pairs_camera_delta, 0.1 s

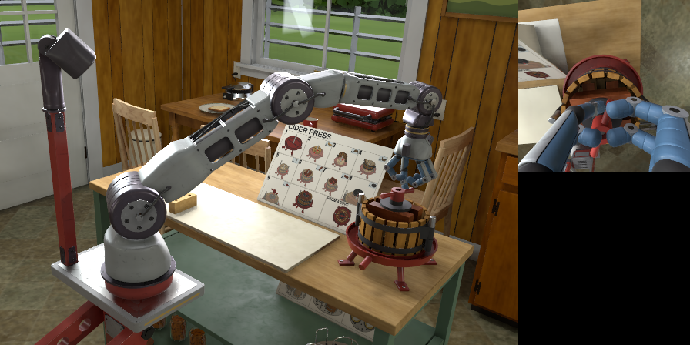R 410 41 1434, -4 93 36, 72 28 -64, 0, tips 0 -3 148, 18 12 109, -18 11 108, -18 -11 108. Base. Camera 759, 4 -93 -36

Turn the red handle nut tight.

position x=+4 y=+2 z=-6 rotation rx=-0.1 ry=+0.0 rz=-0.1 thumb thumb_x=+1 thumb_y=+7 thumb_z=-3 index index_x=+0 index_y=+0 index_z=+0 middle middle_x=+0 middle_y=+0 middle_z=+0 ring ring_x=+0 ring_y=+0 ring_z=+0 | base forward=+0 left=+0 turn_left=+0.0
